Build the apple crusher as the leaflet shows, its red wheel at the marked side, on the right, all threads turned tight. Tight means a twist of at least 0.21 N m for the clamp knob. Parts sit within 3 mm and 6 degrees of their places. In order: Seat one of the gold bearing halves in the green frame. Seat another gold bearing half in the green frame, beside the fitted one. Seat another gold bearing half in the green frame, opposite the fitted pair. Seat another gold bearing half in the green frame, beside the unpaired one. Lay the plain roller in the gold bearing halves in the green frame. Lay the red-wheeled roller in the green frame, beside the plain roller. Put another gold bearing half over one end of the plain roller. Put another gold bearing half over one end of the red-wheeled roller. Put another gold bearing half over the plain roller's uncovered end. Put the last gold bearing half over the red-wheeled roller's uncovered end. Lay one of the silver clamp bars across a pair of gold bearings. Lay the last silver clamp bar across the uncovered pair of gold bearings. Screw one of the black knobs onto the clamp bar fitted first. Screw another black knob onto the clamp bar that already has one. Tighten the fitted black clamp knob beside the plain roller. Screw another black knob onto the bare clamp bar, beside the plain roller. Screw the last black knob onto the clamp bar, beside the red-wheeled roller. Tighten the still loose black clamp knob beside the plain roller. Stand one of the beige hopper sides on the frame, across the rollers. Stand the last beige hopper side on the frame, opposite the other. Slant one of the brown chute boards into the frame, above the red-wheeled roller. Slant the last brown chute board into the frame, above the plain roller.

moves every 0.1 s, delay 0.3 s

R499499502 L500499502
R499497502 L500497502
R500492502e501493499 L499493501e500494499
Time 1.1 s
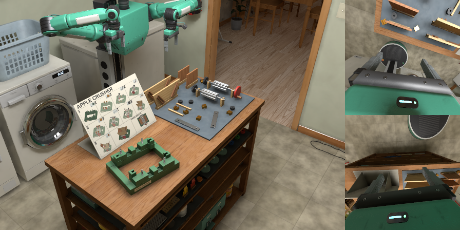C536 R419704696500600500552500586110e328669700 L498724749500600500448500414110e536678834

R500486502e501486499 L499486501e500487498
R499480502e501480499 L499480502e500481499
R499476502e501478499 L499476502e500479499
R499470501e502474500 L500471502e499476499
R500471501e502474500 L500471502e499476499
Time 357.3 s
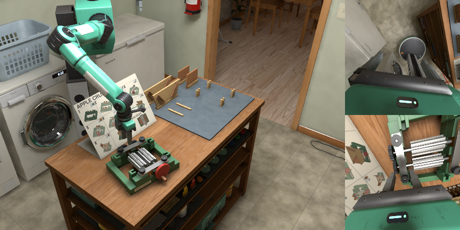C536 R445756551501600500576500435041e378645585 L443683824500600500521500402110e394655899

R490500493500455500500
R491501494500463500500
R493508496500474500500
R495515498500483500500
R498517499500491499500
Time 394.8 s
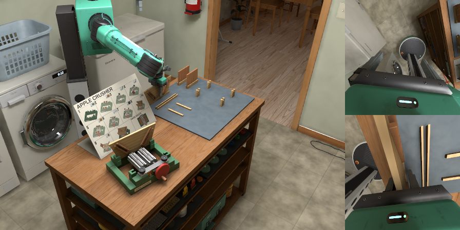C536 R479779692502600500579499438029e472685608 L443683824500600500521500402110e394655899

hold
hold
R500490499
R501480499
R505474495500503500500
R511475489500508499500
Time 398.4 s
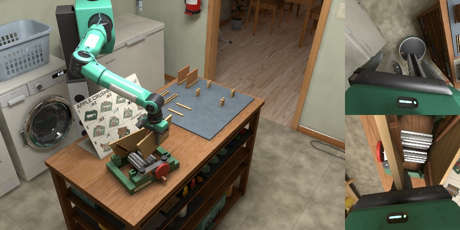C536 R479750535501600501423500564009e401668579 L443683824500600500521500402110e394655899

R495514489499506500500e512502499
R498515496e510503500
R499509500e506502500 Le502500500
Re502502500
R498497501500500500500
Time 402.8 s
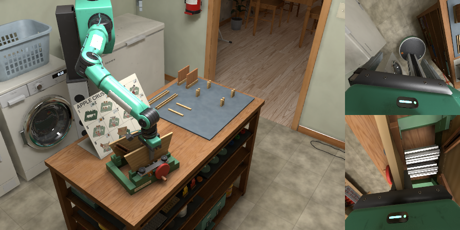C536 R475759525499600499437501578009e407669579 L443683823500600500521500402110e395655899

R499499502
R500500501
hold
hold
hold
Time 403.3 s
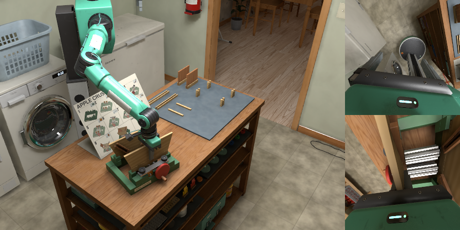C536 R475760525499600499437501578009e407669579 L443683824500600500521500402110e394655899

hold
R499498501
R499500501
R499502501
R499503501
R499503501
R499504501
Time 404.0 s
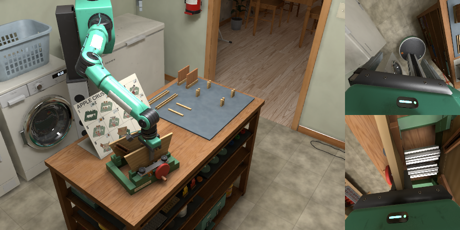C536 R475761525499600499437501578009e408669579 L443683824500600500521500402110e394655899

R499504501
R499503501
R499502501
R499501501
hold
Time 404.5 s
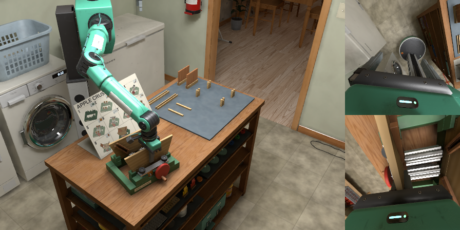C536 R475763525499600499437501578009e409670579 L443683824500600500521500402110e394655899

hold
R498499501500500500511
hold
hold
hold
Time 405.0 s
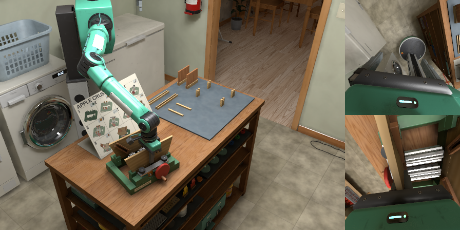C536 R475764525499600499437500578020e410670579 L443683824500600500521500402110e394655899

R499499500
R499497500
R499489500
R499479501
R498467501
R499458501
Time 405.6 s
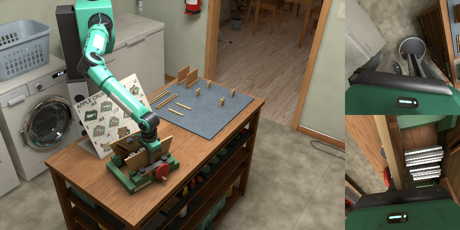C536 R475764525499600499437500578020e409669579 L443683824500600500521500402110e394655899

R498454501e486498499
R499456503500499500500e488499500
R501464509500496500500e489499500
R503475517501493500500
R505488530501487499500
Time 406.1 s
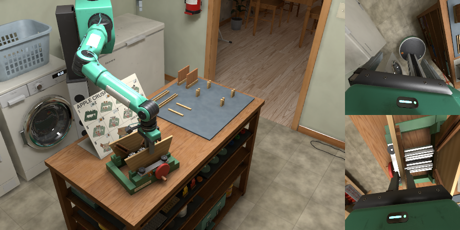C536 R474745525499600499437501578020e401667579 L443683824500600500522500402110e394655899

R507497543501482499500
R508501554501477499500
R510502562501473499500e488500501
R511503565502472499500e491503501
R512504567502472499500e499502500
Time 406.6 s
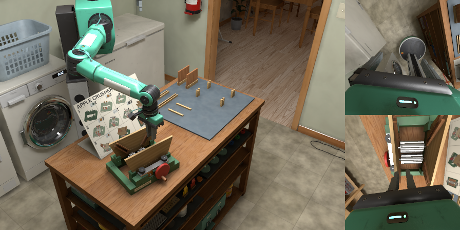C536 R478737539500600499422500562020e394666580 L443683824500600500521500402110e394655899

R511504566502472499500e501499500
R511504566502471498510e505501499
R511504566501471498500e509503499
R512503565501472498500
R511504565501472498500
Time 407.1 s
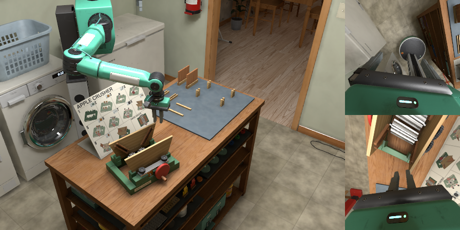C536 R484739573502600502401502516022e392666580 L443683824500600500521500402110e395655899

R512503565501472497500
R511503565501472497500
R511503565501472498500e532506499
R511503565501472498500
R511503564500472497500
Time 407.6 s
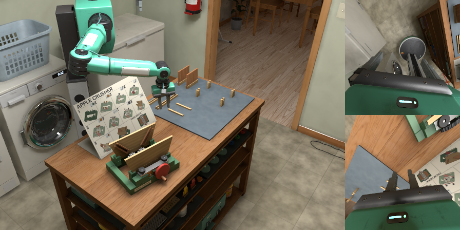C536 R491742606504600504406505466030e403666579 L443683824500600500521500402110e394655899

R511503564500472497500
R511503564500472497500
R511503564500472497500
R511503565500472496500
R512503564500472496500
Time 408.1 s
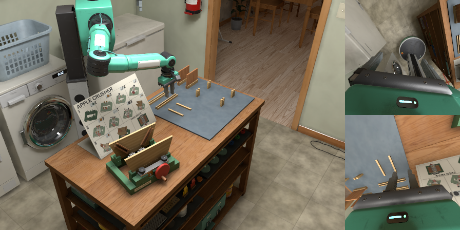C536 R498744640506600506436509424030e426669582 L443683824500600500521500402110e395655899

R511504564500472496500e559506528
R511504564500472496500e558505532
R511503564499472496500e557505536
R511503564499472496500e554506539
R512503564499472496500
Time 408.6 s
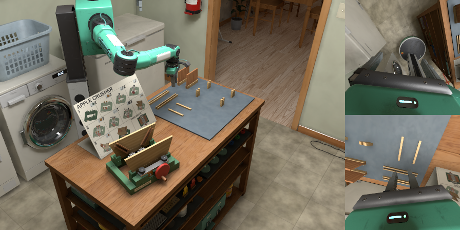C536 R505746674508599509482510402030e455673594 L443683824500600500521500402110e394655899

R512503564499472495500
R511503563499473495500
R511503563499472495500e540503552
R511503563499472495500
R511503561499474495500
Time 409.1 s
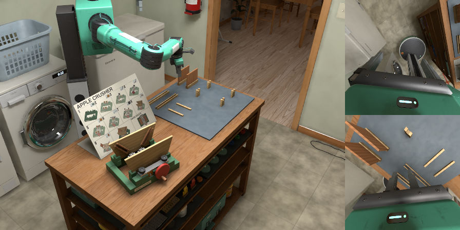C536 R512748707511599511533507406030e481676617 L443683824500600500521500402110e394655899

R510504556499476496500
R508507543499481496500
R506512530500486497500
R503516516500492498500
R501517506e503506511
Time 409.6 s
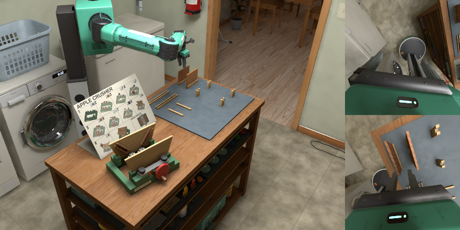C536 R519751739512598513572500431030e496678644 L443684824500600500521500402110e394655899

R499511501e501503504
R499503499501500500500
hold
hold
hold
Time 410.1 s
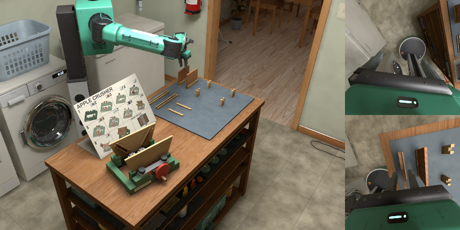C536 R520758746513598513579498438030e498681649 L443683824500600500521500402110e394655899

hold
R500499498
R500500497
hold
hold
hold
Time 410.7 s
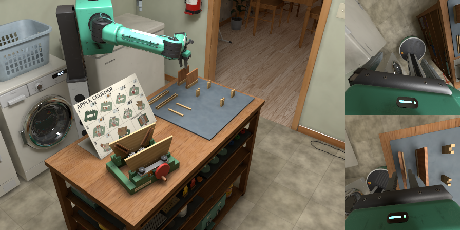C536 R520758745513598514579498439030e498681648 L443684824500600500522500402110e394655899

R499494499501500499500
R499490499503500497500
R500491499507500495500
R499496499509500493500
R499503498508501494500
R499509499506500496500
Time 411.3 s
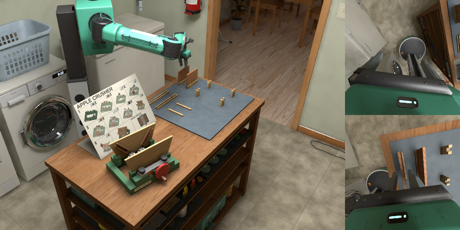C536 R520755745516597518579498439030e497681645 L443684824500600500521500402110e394655899

R499515499
R499518500
R499520500
R499519500
R499518499
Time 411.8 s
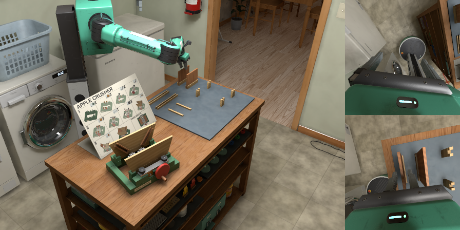C536 R520761745522594526579499438030e494686641 L443683824500600500521500402110e394655899

R499515499
R499508499
R499502499
hold
R499499499500500500470
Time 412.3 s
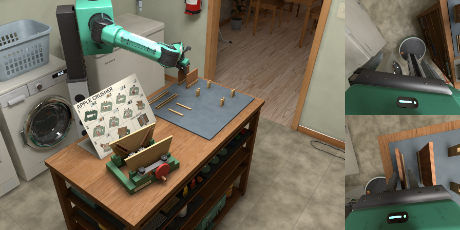C536 R520769745522594526579499438030e494690643 L443683824500600500521500402110e394655899

hold
hold
hold
hold
hold
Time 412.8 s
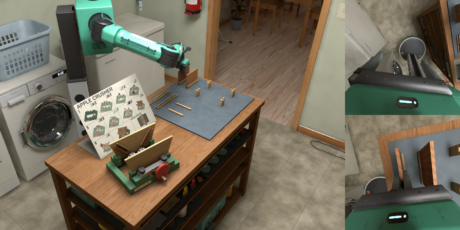C536 R520769745522594526579499438008e494690643 L443683824500600500521500402110e394655899

R500489499e502492500
R500477499e503485499
R500463499
R499456498
R499453496499501500500
R498454492499502501500
R497461480498505502500e496476486
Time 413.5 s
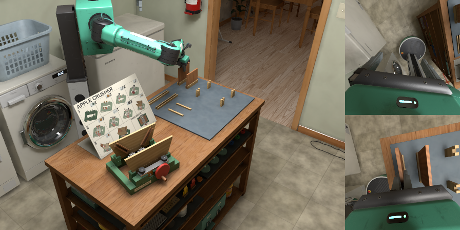C536 R520759745522594527579499438008e494683641 L443684824500600500521500402110e394655899

R496470467497508504500
R495479451495513506500
R494486440493516507500
R494490433491518507500
R494491430491519507500e475489463
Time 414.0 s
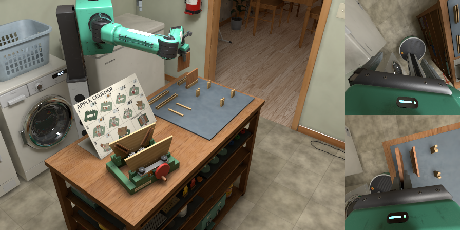C536 R519739735521595521573500431008e491672630 L443684824500600500521500402110e394655899

R494491430490519506500e473490465
R493490431490519505500e471491467
R493489430490519505500e470492469
R493490430490519504500
R494490430489519503500
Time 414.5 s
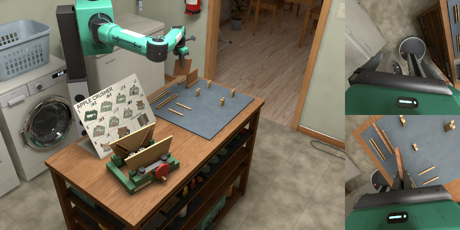C536 R516734700513599501547495412008e476667611 L443683824500600500522500402110e394655899

R493490430488519502500
R494489430488520501500
R494488430488519500500
R494488430488519499500
R493489430487519499500
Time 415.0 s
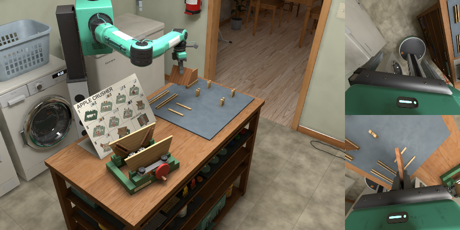C536 R512729664504598480516480403008e458666596 L443683824500600500521500402110e394655899

R493489431487518498500
R494488430486518497500
R494488431486517496500
R494488430486517496500
R494488431486517495500
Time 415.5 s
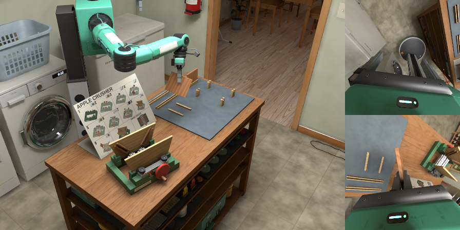C536 R509723628496592461483461410008e441668587 L443683824500600500521500402110e394655899

R494487432486516494500
R494487432485515494500
R493488434486515494500
R491495442488512494500
R489502452490509495500e484505497 Le501499500
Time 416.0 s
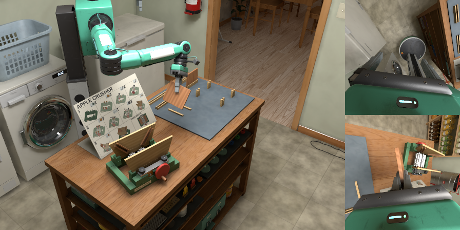C536 R506717593488581442454444431008e428669582 L443683824500600500521500402110e394655899

R487511466493505497500
R486516477496503498500
R486519486
R487517490
R488515492
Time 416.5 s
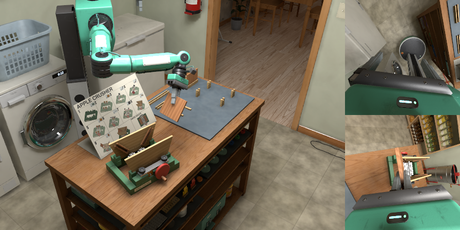C536 R501718568483572432440438450008e419671580 L443683824500600500521500402110e394655899

R490513494
R494507497
hold
hold
hold
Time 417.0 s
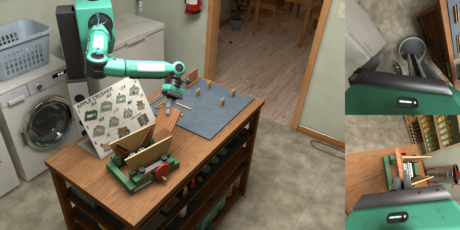C536 R495727563483571432439438451008e415671580 L443683824500600500521500402110e394655899

hold
hold
R498498502
hold
R498498502
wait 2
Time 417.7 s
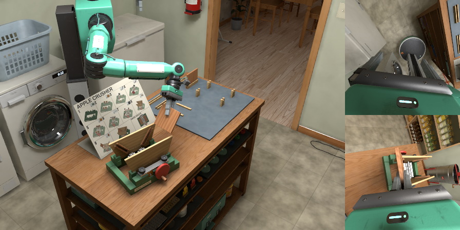C536 R495727563483571432439438451008e415671580 L443683824500600500521500402110e394655899

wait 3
R499500500
R498501500499500499500
R497503499
R497503498
R496503498
R496503499
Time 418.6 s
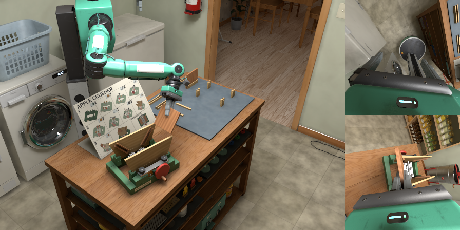C536 R495728563484571431439438451008e414671580 L443683824500600500521500402110e394655899

R496502500
R495500502
R495499504
R495499505
R495500503
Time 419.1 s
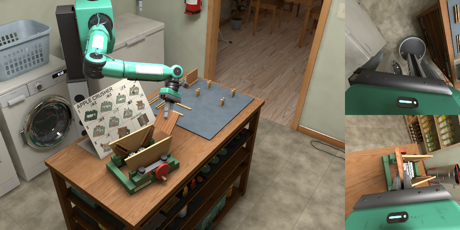C536 R493730562484571431439438451008e413671580 L443683824500600500521500402110e394655899

R496501501
R497502499
R497502499
R498502498501501501500
R499501497502502502500
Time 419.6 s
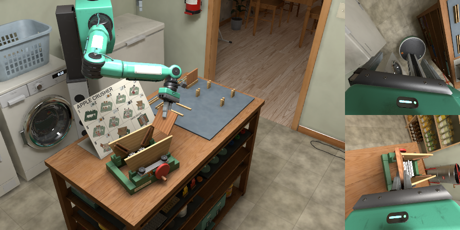C536 R492731563484571431439438451008e412671580 L443683824500600500521500402110e394655899

R500500496503503503500
R500500497503504502500
R500500497503504502500
R500501498
R499500499
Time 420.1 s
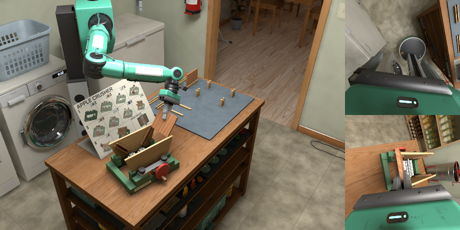C536 R492732561478573435439438451008e414671580 L443683824500600500521500402110e394655899

R497501499
R496501499500500500500
R496502499
R497502499
R497503499
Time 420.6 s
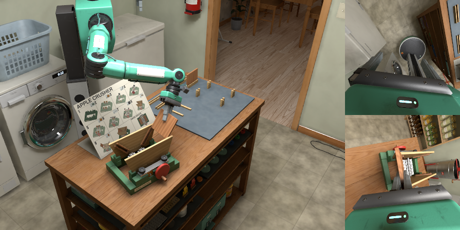C536 R491733560476573436439438451008e415671580 L443683824500600500521500402110e394655899

R497502499
R496502498
R496502498
hold
hold
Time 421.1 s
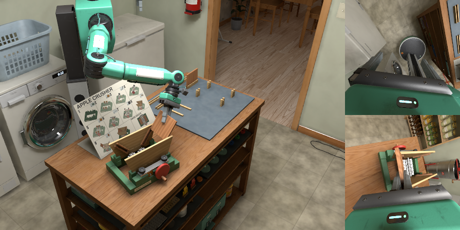C536 R490735559476573436439438451008e414670580 L443683824500600500521500402110e394655899

R498499501
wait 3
R496504498
R492510495
R489514493
R489514492
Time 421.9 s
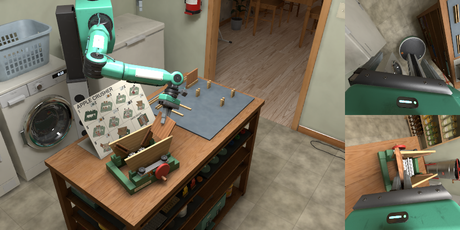C536 R490737558476573436439438451008e414670580 L443683824500600500521500402110e394655899

R489514492e495502500
R490514493e496503500
R490513494
R490513494
R491511495
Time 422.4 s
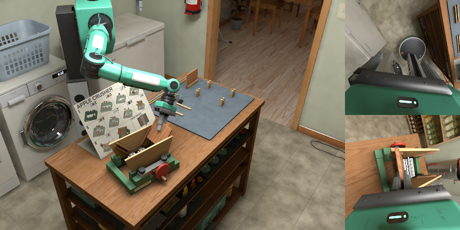C536 R485745554476573436439438451008e411671579 L443683824500600500521500402110e394655899

R493507496
R495504497
R496503498
R497502499500500500500
hold
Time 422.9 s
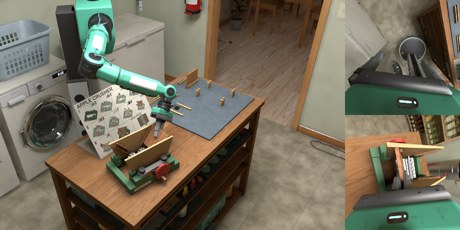C536 R481751551476573436439438451008e410671579 L443683824500600500521500402110e394655899

hold
R499499500500500500511
hold
hold
hold
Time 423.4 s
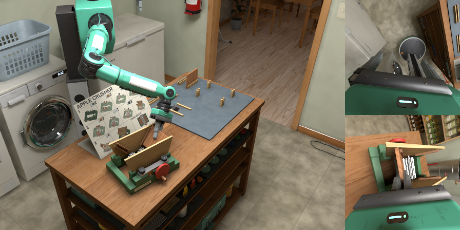C536 R481751551476573436439438451018e410671579 L443683824500600500521500402110e394655899

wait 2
R503491505
R508482509
R515473514
R518468517
R519470522501499501500
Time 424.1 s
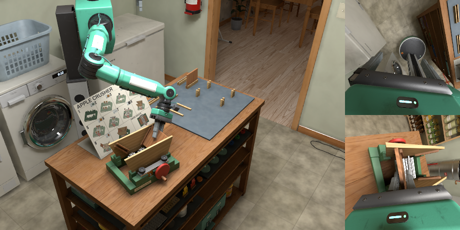C536 R482749552476573436439438451019e410671579 L443683824500600500521500402110e394655899

R517476527502497502500
R514486536505494504500
R512496545507492505500
R512503554509489506500
R513505560510487507500
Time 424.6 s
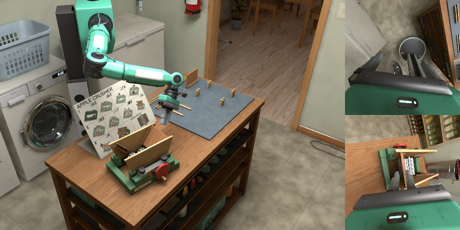C536 R491736563477575438441438448019e416670580 L443683824500600500521500402110e394655899

R513505563511486507500
R513506564511486507512
R513506563511486506500
R513506563511486506500e537496512 Le500500500
R513505563511485506500
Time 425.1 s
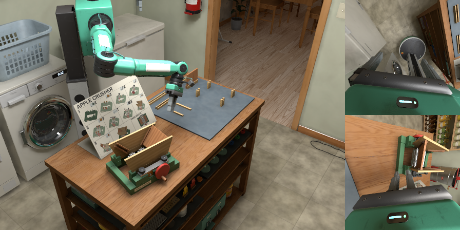C536 R499738592481582446462443427019e430670583 L443683824500600500521500402110e394655899

R514504563510485505500
R513506564510485505500
R514505563510485504500
R514505563511484503500e539498522
R513505563511484503500e539498525
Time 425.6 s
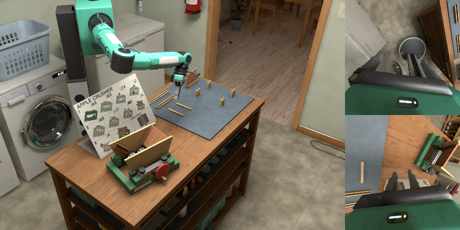C536 R507741625485589457490456411031e450669590 L443683824500600500521500402110e394655899

R513505563510484503500e539499529
R514505562509484502500e538502531
R515505563510483502500e536503533
R514505563510483501500e534504535
R513505563509484501500e533504537
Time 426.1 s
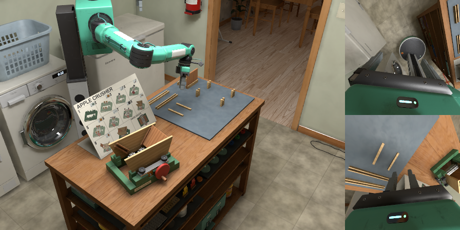C536 R515745658489595470519472406031e469668604 L443683824500600500521500402110e394655899

R514505563509483500500
R514505563509483500500
R514505563509483499500
R514505562509483499500
R514505561508483498500e522508543
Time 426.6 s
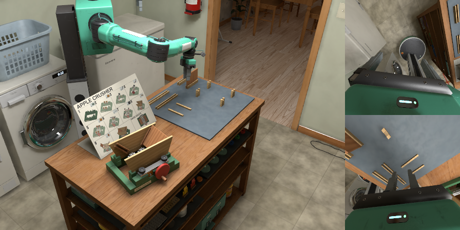C536 R523748692494598483548488413031e486671623 L443683824500600500521500402110e394655899

R514504558508484498500e519507542
R513504553507485498500e516506540
R510509540505488498500
R506514527504492498500
R503517514
